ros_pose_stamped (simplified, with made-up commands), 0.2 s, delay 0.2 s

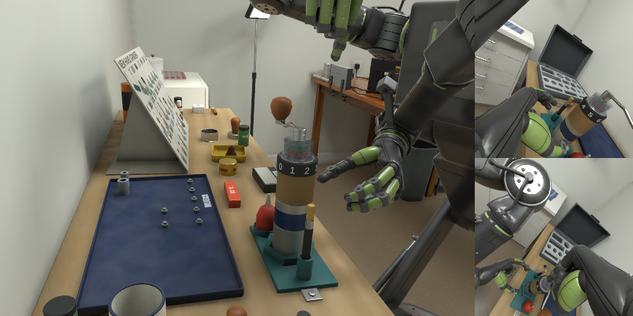R 456 5 313, 1 -1 -100, 36 93 -1, 0, tips 21 44 81, 18 48 125, 6 43 75, -10 40 66, -22 39 60. L 448 42 110, 90 -23 -37, -25 -97 0, 69, tips 15 -5 124, 24 -89 126, 6 -89 125, -10 -40 66, -21 -39 59. Base. Camera 859 405 350, -49 -80 -35, -86 51 3
right_pose: {position: {x: 0.4555, y: 0.0049, z: 0.3126}, orientation: {x: 0.184, y: 0.983, z: -0.004, w: 0.004}}
right_gripper: {position: 0.0000}
right_thumb: {thumb_x: 0.0206, thumb_y: 0.0443, thumb_z: 0.0806}
right_index: {index_x: 0.0175, index_y: 0.0479, index_z: 0.1246}
right_middle: {middle_x: 0.0059, middle_y: 0.0434, middle_z: 0.0746}
right_ring: {ring_x: -0.0095, ring_y: 0.0398, ring_z: 0.0663}
right_little: {little_x: -0.0223, little_y: 0.0389, little_z: 0.0595}
left_pose: {position: {x: 0.4479, y: 0.0416, z: 0.1100}, orientation: {x: 0.822, y: -0.104, z: 0.555, w: 0.070}}
left_gripper: {position: 0.0686}
left_thumb: {thumb_x: 0.0152, thumb_y: -0.0052, thumb_z: 0.1242}
left_index: {index_x: 0.0236, index_y: -0.0889, index_z: 0.1258}
left_middle: {middle_x: 0.0060, middle_y: -0.0888, middle_z: 0.1254}
left_ring: {ring_x: -0.0098, ring_y: -0.0402, ring_z: 0.0657}
left_little: {little_x: -0.0212, little_y: -0.0392, little_z: 0.0593}
base: {forward: 0.0000, left: 0.0000, turn_left: 0.000}

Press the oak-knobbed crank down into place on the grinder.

right_pose: {position: {x: 0.4560, y: 0.0052, z: 0.3126}, orientation: {x: 0.184, y: 0.983, z: -0.004, w: 0.004}}
right_thumb: {thumb_x: 0.0206, thumb_y: 0.0443, thumb_z: 0.0816}
right_index: {index_x: 0.0170, index_y: 0.0494, index_z: 0.1252}
right_middle: {middle_x: 0.0058, middle_y: 0.0434, middle_z: 0.0745}
right_ring: {ring_x: -0.0095, ring_y: 0.0398, ring_z: 0.0662}
right_little: {little_x: -0.0222, little_y: 0.0390, little_z: 0.0594}
left_pose: {position: {x: 0.4433, y: 0.0437, z: 0.1124}, orientation: {x: 0.823, y: -0.103, z: 0.554, w: 0.070}}
left_gripper: {position: 0.0683}
left_thumb: {thumb_x: 0.0154, thumb_y: -0.0054, thumb_z: 0.1242}
left_index: {index_x: 0.0237, index_y: -0.0887, index_z: 0.1258}
left_middle: {middle_x: 0.0060, middle_y: -0.0886, middle_z: 0.1254}
left_ring: {ring_x: -0.0098, ring_y: -0.0401, ring_z: 0.0657}
left_little: {little_x: -0.0209, little_y: -0.0393, little_z: 0.0587}
